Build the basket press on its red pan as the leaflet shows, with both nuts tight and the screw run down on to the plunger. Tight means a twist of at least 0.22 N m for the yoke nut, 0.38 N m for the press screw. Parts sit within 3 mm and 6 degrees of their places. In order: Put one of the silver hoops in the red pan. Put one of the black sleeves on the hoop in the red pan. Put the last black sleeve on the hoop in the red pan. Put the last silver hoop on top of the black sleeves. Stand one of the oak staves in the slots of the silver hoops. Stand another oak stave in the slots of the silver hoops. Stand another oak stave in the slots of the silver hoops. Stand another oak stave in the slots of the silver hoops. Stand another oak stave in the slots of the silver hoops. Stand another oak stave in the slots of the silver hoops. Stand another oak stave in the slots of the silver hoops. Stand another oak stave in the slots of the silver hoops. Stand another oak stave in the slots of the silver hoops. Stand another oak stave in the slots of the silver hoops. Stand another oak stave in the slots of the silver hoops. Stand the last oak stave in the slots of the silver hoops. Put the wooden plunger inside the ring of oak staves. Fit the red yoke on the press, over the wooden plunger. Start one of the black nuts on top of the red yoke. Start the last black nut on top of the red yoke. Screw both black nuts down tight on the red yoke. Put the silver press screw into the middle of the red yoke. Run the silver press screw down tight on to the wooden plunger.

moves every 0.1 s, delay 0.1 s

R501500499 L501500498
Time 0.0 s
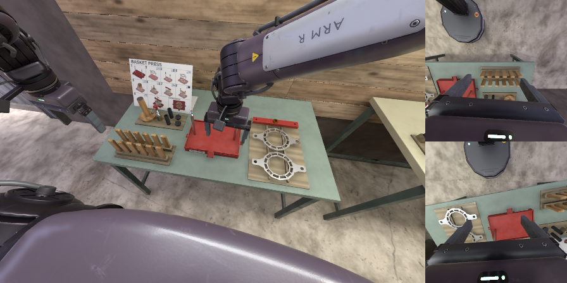C554 R510604329500600500403500526110e551494272 L405584325500600500403500526110e391498251

R501498499 L501497498
R501491498e499491500 L501491499e501490502
R501483498e499483500 L501483499e500482503
R501478498e499479500 L501478498e501478502
R501478498e499479500 L501477498e502478501
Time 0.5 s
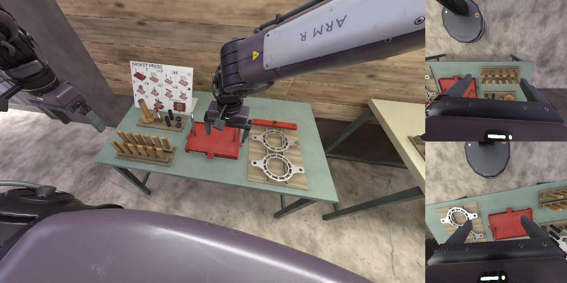C554 R510603329500600500403500526110e551495272 L405583325500600500403500526110e391499251

R500480499e499480501 L501479498e501479502
R500486499e498483504 L501486499e498482504
Le499490504
hold
L500501498
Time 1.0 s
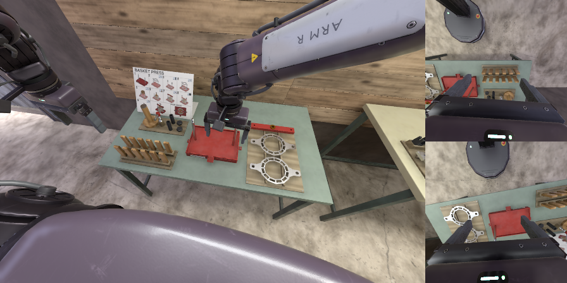C554 R510604329500600500403500526110e551494272 L405585325500600500403500526110e391498251

hold
hold
R501500498
B505501501
B513502502
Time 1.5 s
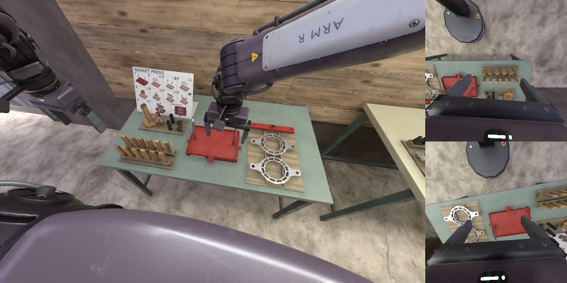C554 R510604329500600500403500526110e551494272 L405584325500600500403500526110e391498251

B521503504
B528505506
B535506507
B541507507
B545507508
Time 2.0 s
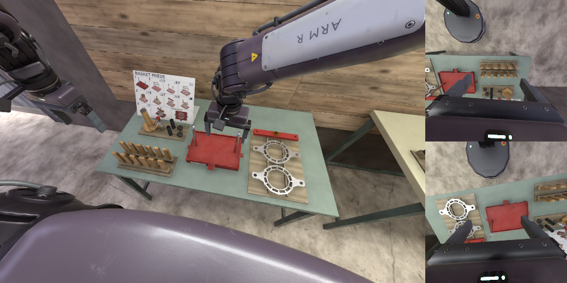C554 R510604330500600500403500526110e551495270 L405584325500600500403500526110e391498250

B548508509
B549508510
B549508510
B548508509
B546507508
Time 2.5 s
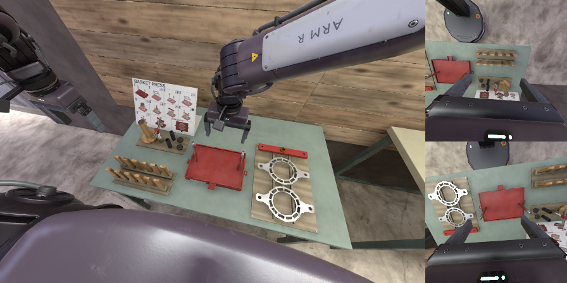C554 R510604329500600500403500526110e551494269 L405584325500600500403500526110e391498249

B541507508
B536506507
B530505506
B523503505
B516502503
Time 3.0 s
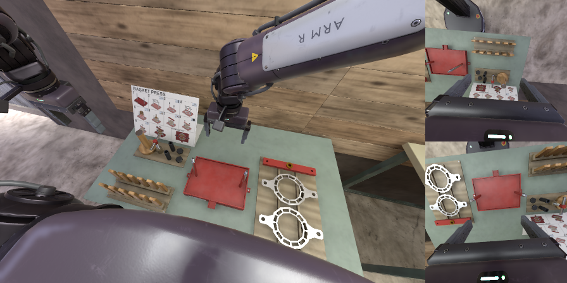C554 R510604328500600500403500526110e551494270 L405584324500600500403500526110e391498249

B508501501
hold
hold
hold
hold
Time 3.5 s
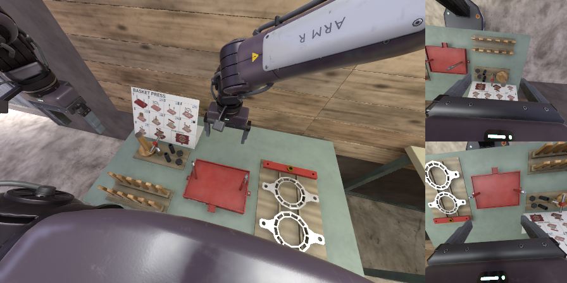C554 R510604329500600500403500526110e551494272 L405584324500600500403500526110e391498251

hold
hold
hold
hold
hold
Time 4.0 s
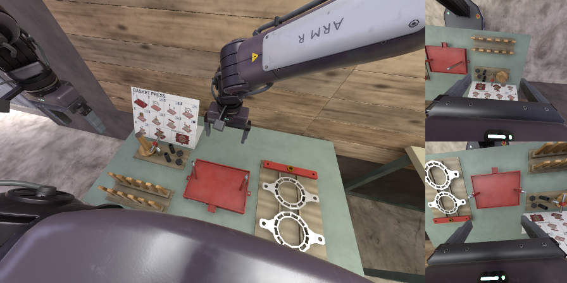C554 R510604329500600500403500526110e551494272 L405584324500600500403500526110e391498251

hold
L500501499
L499503500501502500500
L497505500502505499500
L495508500503507499500e492509499
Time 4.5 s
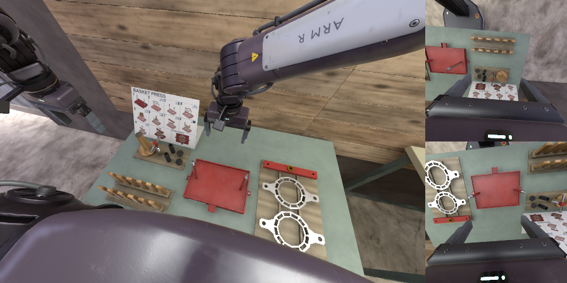C554 R510604329500600500403500526110e551494272 L404585325500600501404500528110e391498251

L493512501503510499500e488514500
L491516502504513499500e486517499
L491519504505516499500e485520498
L493523505506519500500e484524499
L495527506506521501500e483527500
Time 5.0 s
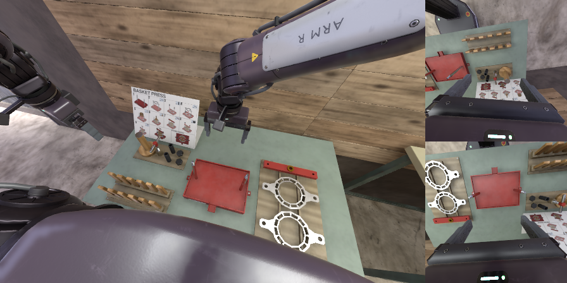C554 R510604329500600500403500526110e551494272 L400593327504600508414500551110e384506249

L498529507507524502500e483530502
L501532508507527502500e484533504
L506534510507530503500e485535508
L511534512507532505500e487536512
L516534514507534507500e490534517
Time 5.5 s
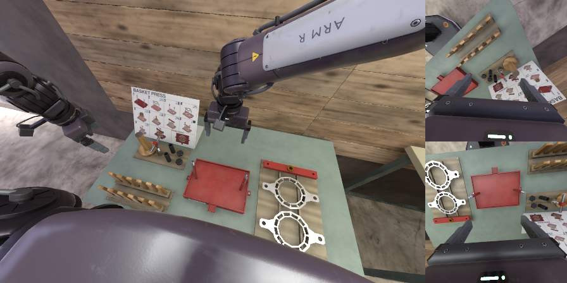C554 R510604329500600500403500526110e551494272 L400610333507598517450488586110e376524250

L520533515507535509500e492534519
L524529516508537510500e495532520
L527526517508538511500e498530523
L529522517507538513500e500527526
L529518517507537514500e502522528
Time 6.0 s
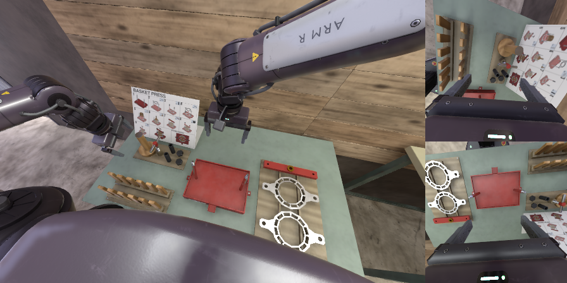C554 R510604329500600500403500526110e551494272 L412627342504596527519473594110e372541260

L528515517507536515500e504518527
L527510517507534516500
L525507515507532516500
L523504514507530516500e508508524
L520501512506527515500e508504523
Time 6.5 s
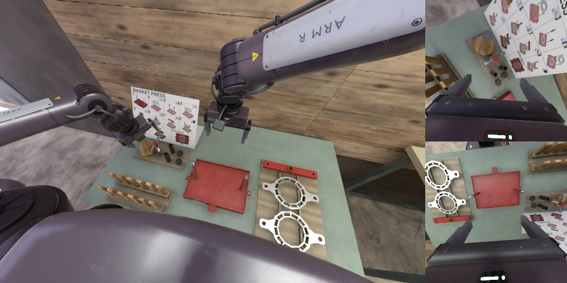C554 R510604329500600500403500526110e551494272 L427633352498592538579479557110e375551275

L516499512505523514500e510502520
L513498510505519513500e508501517
L510499506504515511500e507499513
L508498504503511508500e506498510
L505499502502507505500
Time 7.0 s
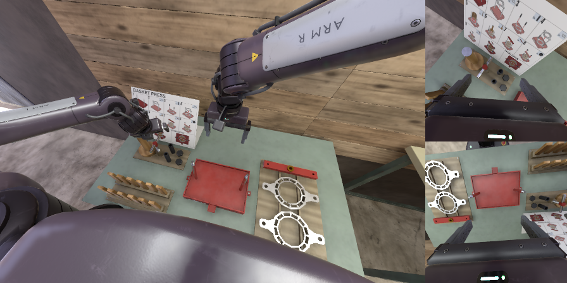C554 R510604329500600500403500526110e551494272 L434633358492587548598497522110e379552284

L503499501
hold
hold
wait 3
L501501497
hold
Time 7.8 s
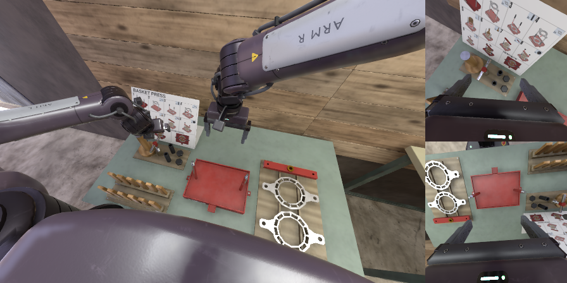C554 R510604329500600500403500526110e551494272 L435632358491587549598500518110e380552286

hold
hold
R505504495500504500462 L501506499500500500460
R510509491500510500500 L501513499500500500460
R517516485500520500500 L501525499500501500460
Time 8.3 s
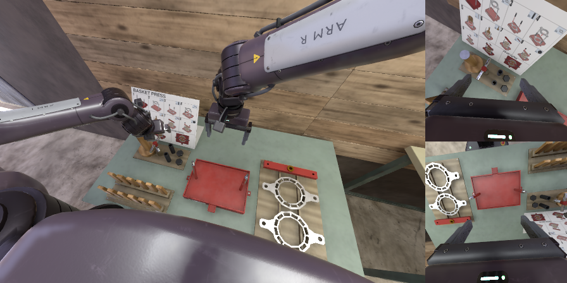C554 R511605328500600500405500530110e552494272 L435634358491587549598500518110e380552286

R524522480500528500500 L501535499500501500460
R529527475500534500500 L501544498500500501460
R532530472500537500500e540516509 L502547499500500500463
R533531471500539500500e547524510 L502548498
R533531472500539500500e549530509 L501544498
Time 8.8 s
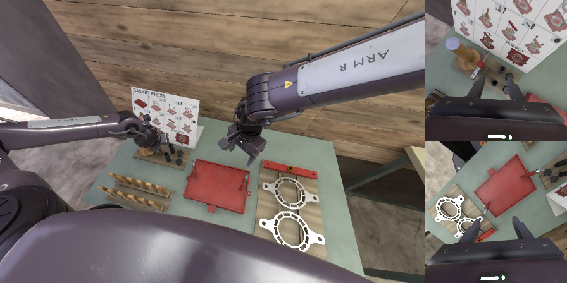C554 R525618316500600500438500579072e567499275 L435656358491587549598500518043e383557290

R533531472500539500500e549534506 L500537498
R533531471500539500500e548537501 L500529499
R533531471500539499500e545537496 L500519499
R533531471500539499500e544540491 L501511498
R532531471500539500500e546546484 L500505498
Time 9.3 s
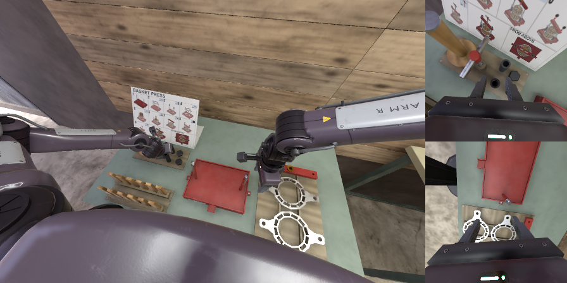C554 R543635301500600500509500600072e594518276 L435672358491587549598500517042e387563295

R532531472500539500500e546553476
R533531472500539500500e541551468
R534531471500539500500e534540463 L501500499
R533531471500538500500e529533460
R532531472500538500500e525531454
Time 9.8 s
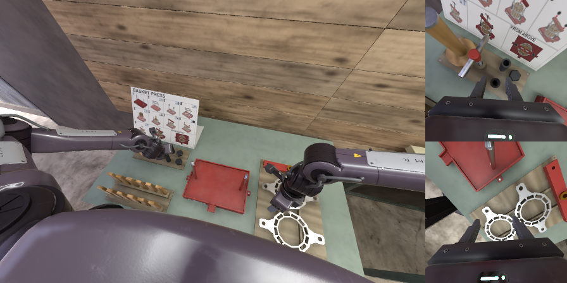C554 R560652285499600500575501567072e617543261 L434673358492587549598500517042e386563295

R532531472500539499500e521529452
R533531473500539499500
R531530474501537500500e510515455
R528528476501534500500e507510460
R523525480500527500500
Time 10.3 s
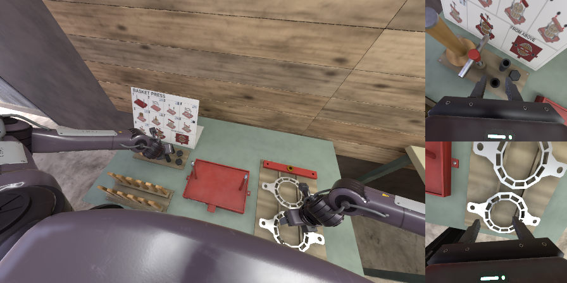C554 R578669271500600500600500500072e627557236 L434673358492587549598500517042e387563296

R516522486500519500500
R509517492500511500500
R503511497
R500506499
R499502499500500500500
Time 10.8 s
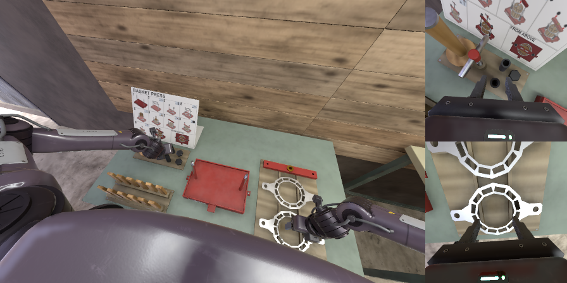C554 R584678266500600500597500474072e628560228 L435673358492587549598500517042e387563296

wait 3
R500501499
hold
R500502498 L499501500
hold
hold
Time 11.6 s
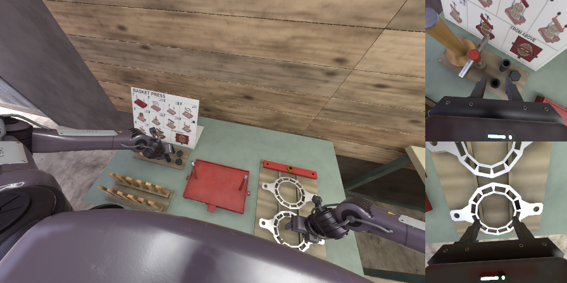C554 R584678266500600500597500474072e628560228 L434673358491587549598500517042e387563296

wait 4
R499505499
R499511500501500500500
R500518501
R500523500e497513507
R500524500
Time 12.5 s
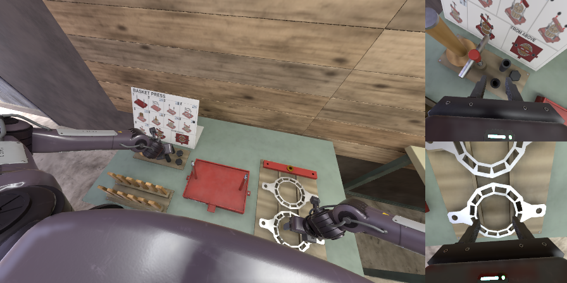C554 R584682266500600500597500474072e627562230 L434673358492587549598500517042e387563296

R500522499
R500516499
R500510499
hold
hold
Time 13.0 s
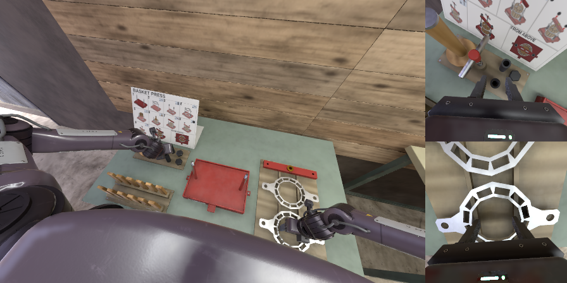C554 R584692266500600500597500474072e626568234 L434673358492587549598500517042e387563296

hold
R500502499500500500538
hold
hold
hold
hold
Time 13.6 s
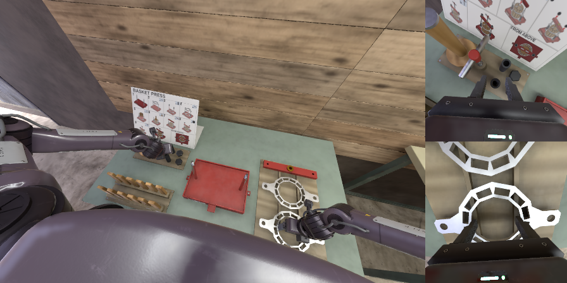C554 R584692266500600500597500474087e626568234 L434673358492587549598500517042e387563296

hold
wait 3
R500500499
R500494499
R499485500
R498473501
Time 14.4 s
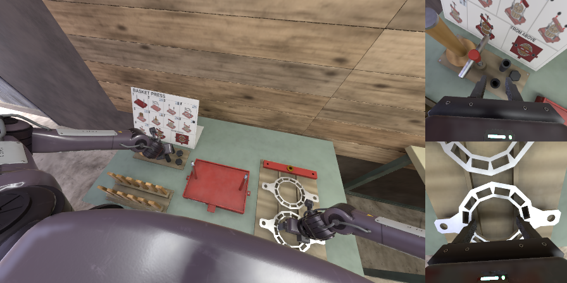C554 R584690266500600500597500474090e626567233 L434673358491587549598500517042e387563296

R495464501
R489459503
R482458507
R473460511
R466464514e496495532
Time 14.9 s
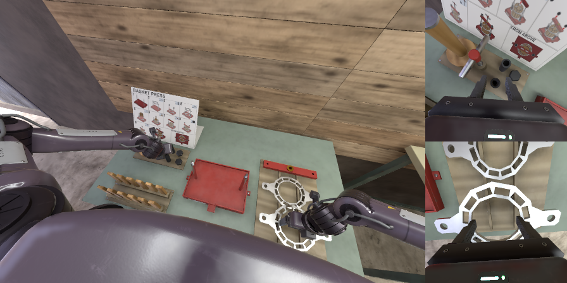C554 R578670269500600501597500474090e628561229 L434673359491587549598500517042e387563296

R462467516
R460469518
R460470517
R459470517e476483556
R459471517e470469558
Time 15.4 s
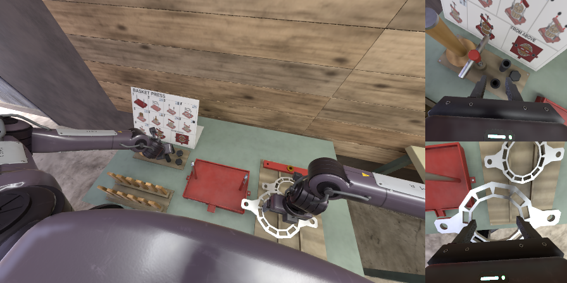C554 R557651278500600500597500474090e623559250 L434673358492587549598500517042e387563295

R460472518e465462553 Le500499501
R460475521e461464545
R460479524e459470538
R459485528e460482532
R460491532e459490528
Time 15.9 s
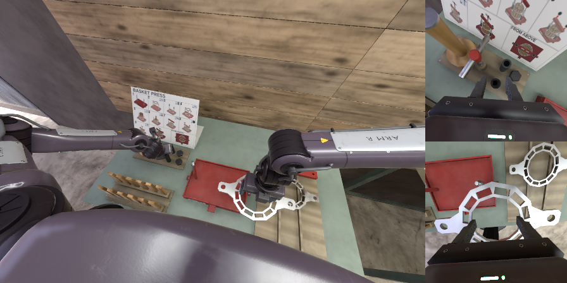C554 R534637291500600500597500474090e603542277 L434673358492587549598500517042e387563295

R462497534e457487524
R463500536e456491521
R464501536e461497517
R466502533
R473505527
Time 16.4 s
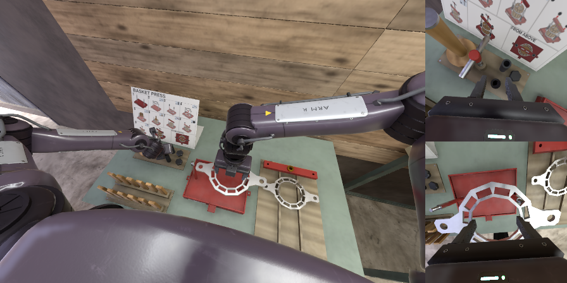C554 R514636310500600500597500474091e580537290 L435673358492587549598500517042e387563295

R480507520
R489508511
R496508504
hold
R501501499
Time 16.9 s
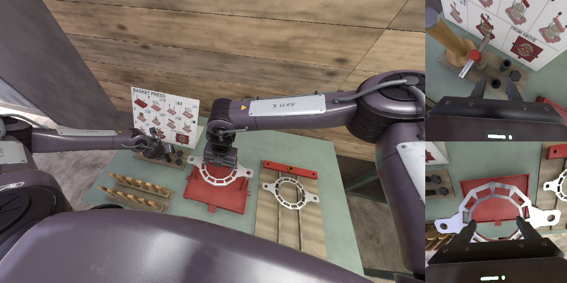C554 R506640319500600500597500474091e569541294 L435673358492587549598500517042e387563295

hold
hold
hold
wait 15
R500504499
R500508499
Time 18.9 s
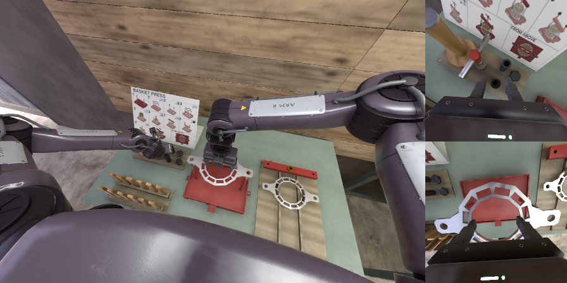C554 R505640319500600500597500474091e569541294 L435673358492587549598500517042e387563295

R500512499
R501514500
R501512499500500500500
R500509498
hold
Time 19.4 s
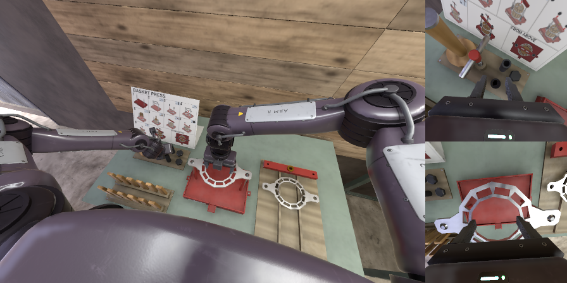C554 R505647319500600500597500474091e567544295 L435673358492587549598500517042e387563295

R501501499
hold
hold
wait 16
R501503498
R501506498
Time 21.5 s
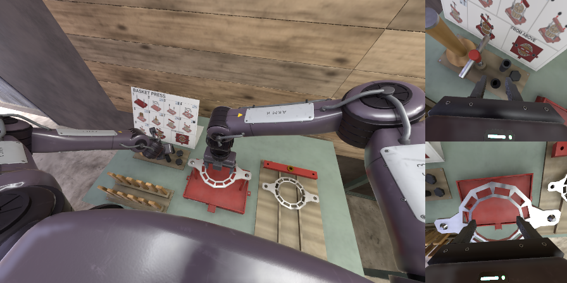C554 R505648319500600500597500474091e567545295 L435673358492587549598500517042e387563295

R501511499
R501515499
R501520498
R501525498
R501534499
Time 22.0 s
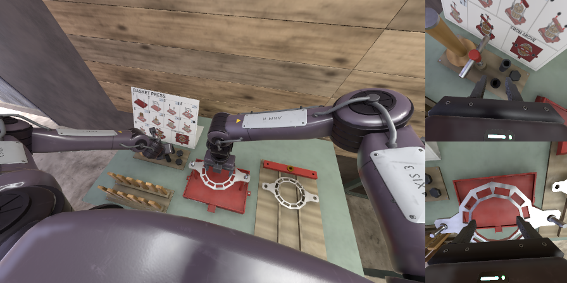C554 R505655319499600501597501474091e566549296 L435673358492587549598500517042e387563296

R501539499
R501541498
R501542499
R501542499
R501540499e483531495
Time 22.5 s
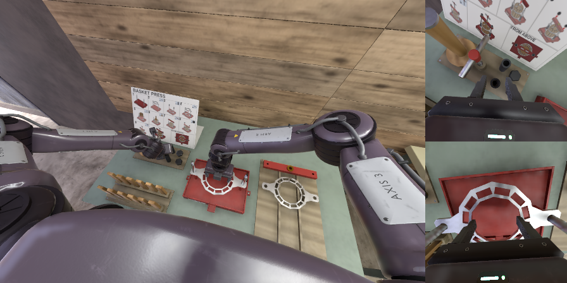C554 R505674320497600501597503474091e563561295 L434673358492587549598500517042e387563296

R501534499e485531494
R501529499e486526494
R501524498e486520495
R501520499e487517495
R501516499e488515495
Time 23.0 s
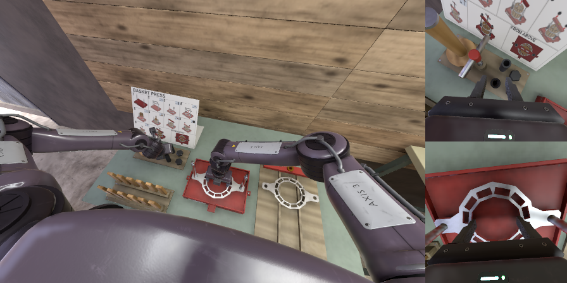C554 R505688319497600501597503474091e561574292 L435673358492587549598500517042e387563296

R501513499e488512496
Re490508497
hold
hold
hold
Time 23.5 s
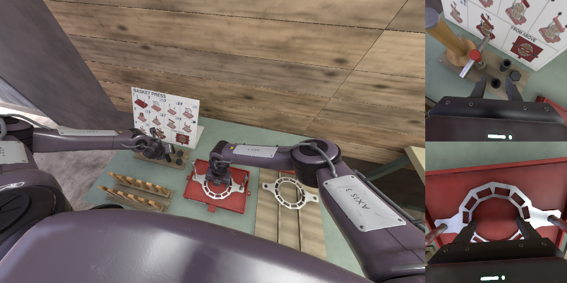C554 R506691320500600500597501474091e559579291 L435673359492587549598500517042e388563296

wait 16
R501507499500500499490
R501507499500500499490
R501507499500500499490
hold
hold
R501506498500500500492
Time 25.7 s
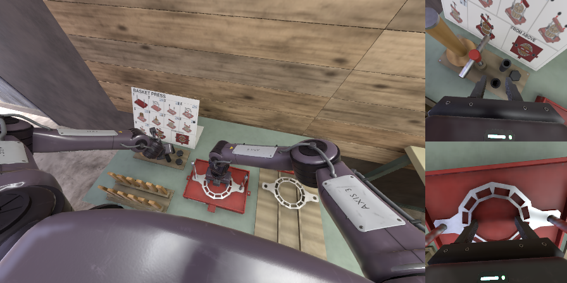C554 R505691320500600500597500475080e558579291 L435673359492587549598500517042e387563296

hold
R502506498
hold
hold
hold
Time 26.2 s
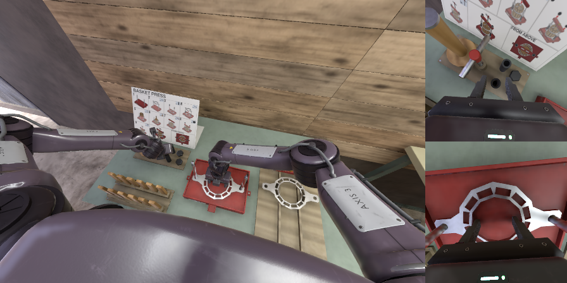C554 R505691320500600500597500475072e558579291 L435673358492587549598500517042e388563296

R502500498
R502492498
R502476499
R505463500
R515460505
R527463511
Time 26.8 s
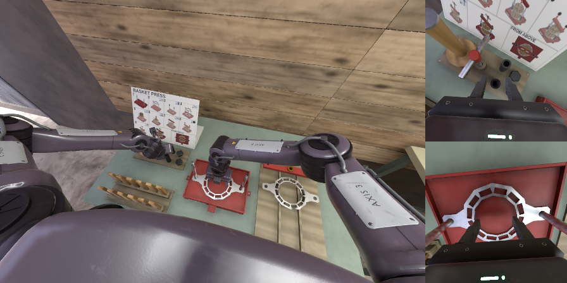C554 R506681319500600500597500475072e563573292 L435673358492587549598500517042e387563295

R537467517
R542472519
R546478516
R549482511
R552489503e534484487
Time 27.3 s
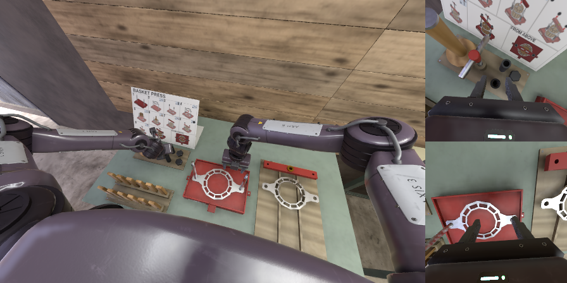C554 R526664328500600500597500475072e580561290 L435673358492587549598500517042e387563295

R554497495e536489483
R553506487e535495480
R552511482e534498477
R551513480e532499475
R550515478e529500475
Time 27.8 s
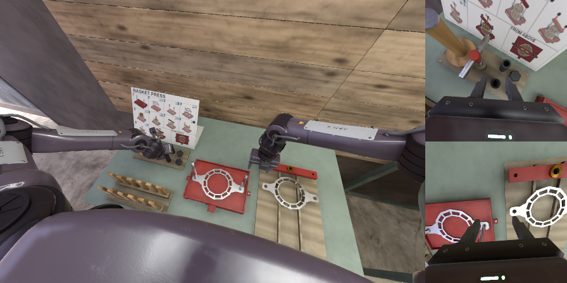C554 R554663325500600500597500475072e600556280 L434673358492587549598500517042e387563295

R550515478e526499475
R549514479
R548513480
R546514480
R540515483e515510475
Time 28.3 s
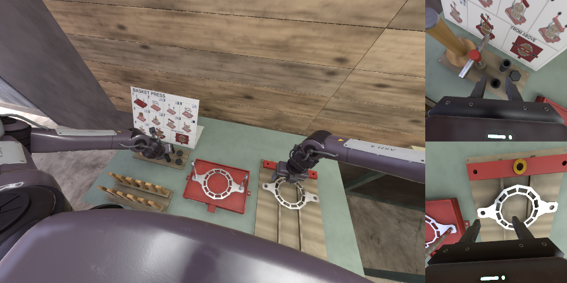C554 R581670314500600500597500475072e615555265 L434672358492587549598500517042e387563295

R530514487e510511481
R518513492e503505494
R508511497
R502506499
hold
